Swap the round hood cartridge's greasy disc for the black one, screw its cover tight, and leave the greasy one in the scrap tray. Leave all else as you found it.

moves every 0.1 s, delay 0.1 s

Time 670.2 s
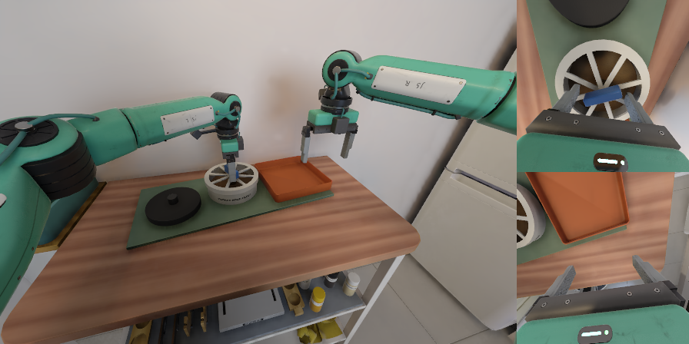C532 R545563368500600501598500522110e619523314 L477588388500600500487500599086e421534312

L499500499500556500460
L499499498501548500460
L499499498501537500460
L499499498500521500460
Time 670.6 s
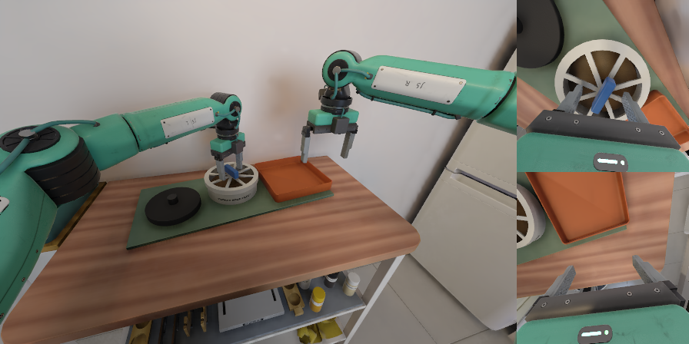C532 R545563368500600501598500522110e619523314 L477589388500600500561500579065e420537313

L499499499500508500460
L499499499500501500474e504498500
hold
hold
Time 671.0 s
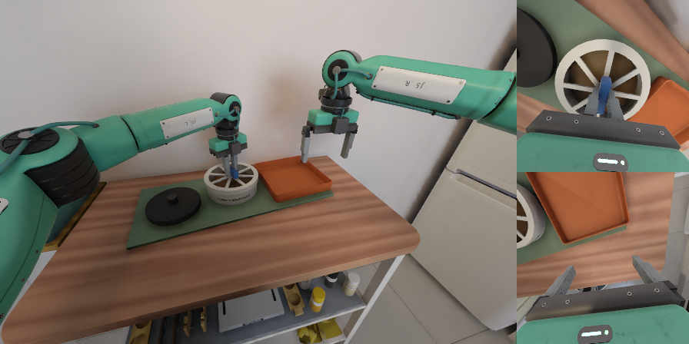C532 R545563368500600501598500522110e619523314 L476589387500600500576500566016e420538313

hold
hold
L499501499500479500500
L499502499500458500500
L499502499500446500500
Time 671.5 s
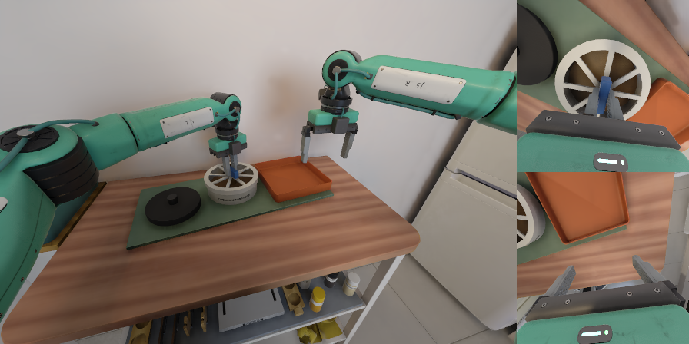C531 R545563368500600501598500522110e619523314 L476589388500600500568500573016e420537313

L500502499500442500500
L500502499500440500500
L500502499500439500500
L500502499500439499500e505494499
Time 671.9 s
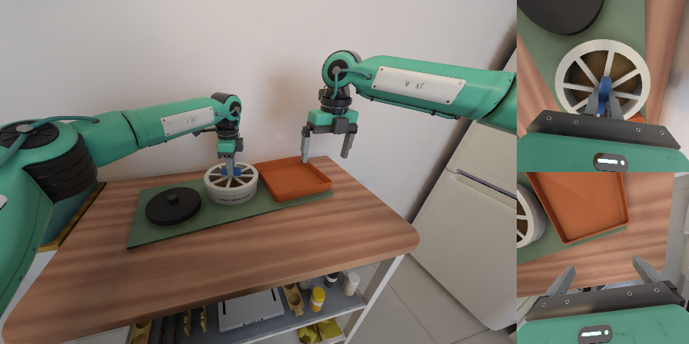C531 R545563368500600501598500522110e619523314 L476589388500600500493500600016e421535312

L500502499500440499500
L500503499500440499500
L500503499500439499500
L500503499500439499500
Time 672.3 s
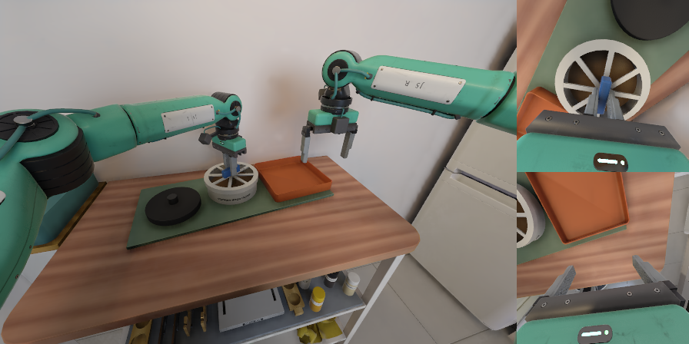C531 R545563368500600501598500522110e619523314 L476588388499600500419499559016e422531311

L500503499500440499500
L500503499500440499500e506493499
L500503499500440499500
L500503499500439499500
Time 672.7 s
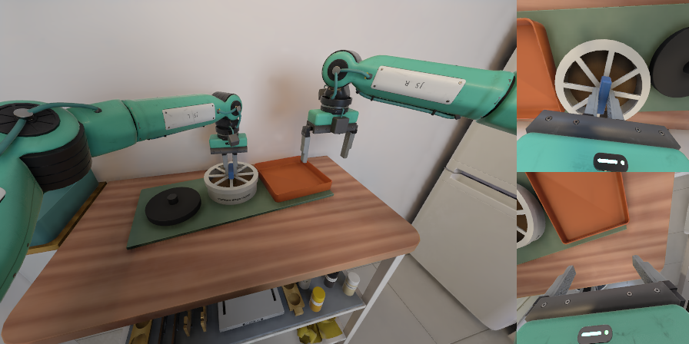C531 R545563368500600501598500522110e619523314 L476588388499600500403499475016e424528310

L500503499500439499500
L500503499500439499500
L500503499500440499500
L500503499500440499500e509493497
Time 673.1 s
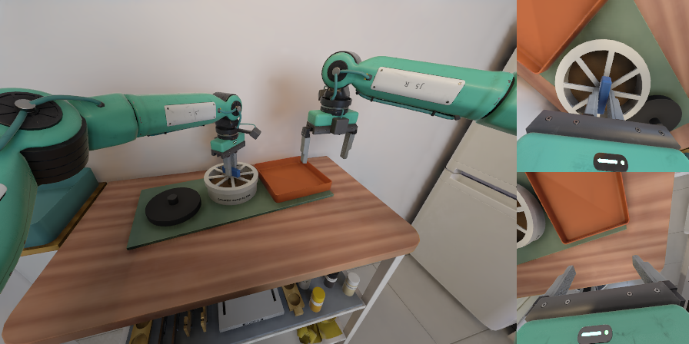C531 R545563368500600501598500522110e619523314 L476588388499600500457499410016e426525309

L500503499500441499500
L500502499500449499500
L500502499500460499500
L500501499500473499500
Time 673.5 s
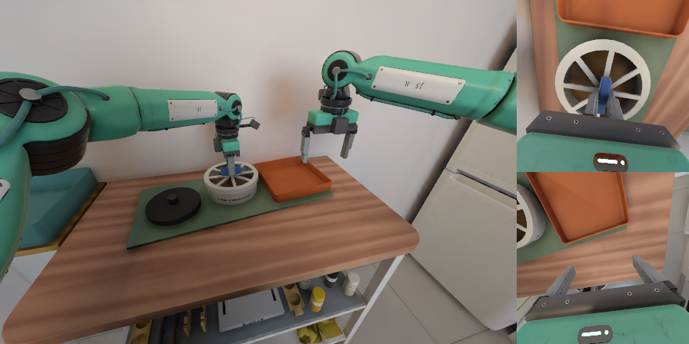C531 R545563368500600501598500522110e619523314 L476588388499600500537500407016e430521308

L500500499501485499500
L500497499501493499500
L500494499
hold
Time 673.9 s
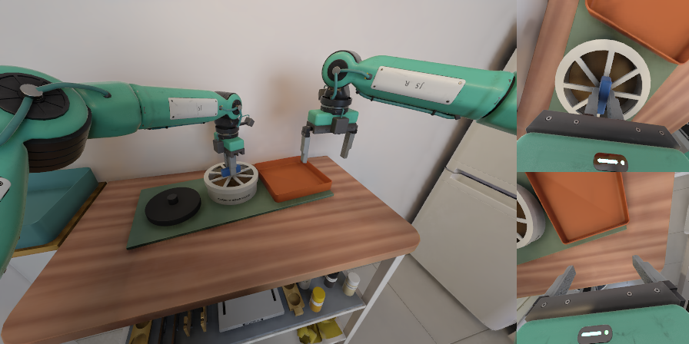C532 R545563368500600501598500522110e619523314 L476588388499600500560500420016e431519307

L499495498500500500500
hold
hold
L499501499
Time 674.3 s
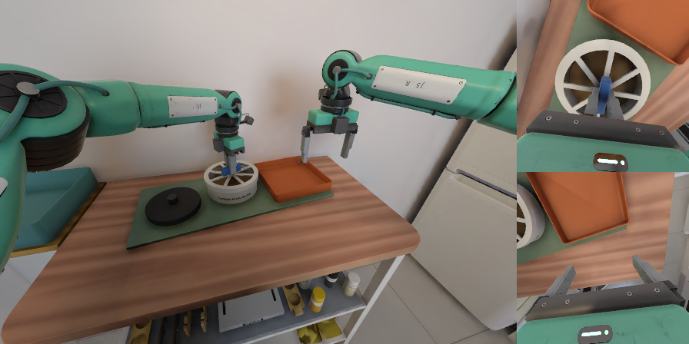C532 R545563368500600501598500522110e619523314 L476587387500600500560500420016e431519306

L499503499500500500514
L499502498
hold
hold
